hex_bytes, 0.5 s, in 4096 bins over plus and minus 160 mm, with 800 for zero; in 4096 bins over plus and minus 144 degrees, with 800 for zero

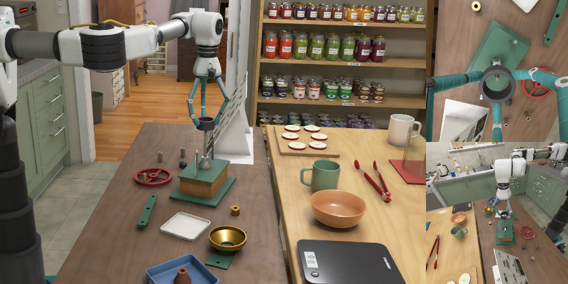R -9 456 1340, 0 100 0, -94 0 33, 51, tips 0 -31 199, 28 16 199, -28 17 199. Base. Camera 700, 1 37 93, 100 -3 0

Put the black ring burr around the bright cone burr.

7FA803BC7800800800CA78008008008008008007FB7F47EC800800800
